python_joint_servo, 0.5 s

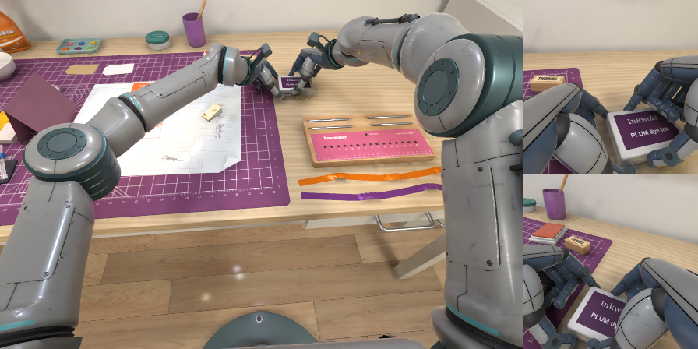R joints 126 4 1 60 55 -40 -14, 744 -127 776, 0 50 -87, 100 1 1, 35, tips 15 8 123, 14 82 123, 7 33 78, -8 29 70, -16 31 61. L joints 95 12 80 53 90 37 -134, 742 -89 763, 2 -67 -74, -100 -2 0, 42, tips 17 -7 122, 15 -90 122, 6 -36 87, -9 -32 78, -19 -32 70. Torso joints 545. Camera 123 -4 1192, 59 -3 -81, -6 -100 0
right.servo_j([2.203, 0.068, 0.013, 1.053, 0.959, -0.707, -0.247])
right.gripper.move(0.035)
right.move_thumb(0.015, 0.008, 0.123)
right.move_index(0.014, 0.082, 0.123)
right.move_middle(0.007, 0.033, 0.078)
right.move_ring(-0.008, 0.029, 0.070)
right.move_little(-0.016, 0.031, 0.061)
left.servo_j([1.650, 0.216, 1.398, 0.924, 1.578, 0.641, -2.338])
left.gripper.move(0.042)
left.move_thumb(0.017, -0.007, 0.122)
left.move_index(0.015, -0.090, 0.122)
left.move_middle(0.006, -0.036, 0.087)
left.move_ring(-0.009, -0.032, 0.078)
left.move_little(-0.019, -0.032, 0.070)
torso.move(0.545)

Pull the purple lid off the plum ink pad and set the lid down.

right.servo_j([2.202, 0.068, 0.013, 1.052, 0.959, -0.708, -0.247])
right.gripper.move(0.019)
right.move_thumb(0.016, 0.042, 0.115)
right.move_index(0.018, 0.047, 0.117)
right.move_middle(0.007, 0.032, 0.073)
right.move_ring(-0.008, 0.028, 0.065)
right.move_little(-0.017, 0.031, 0.058)
left.servo_j([1.647, 0.216, 1.397, 0.926, 1.574, 0.633, -2.334])
left.gripper.move(0.022)
left.move_thumb(0.017, -0.036, 0.118)
left.move_index(0.018, -0.050, 0.118)
left.move_middle(0.006, -0.035, 0.084)
left.move_ring(-0.009, -0.031, 0.074)
left.move_little(-0.017, -0.031, 0.066)
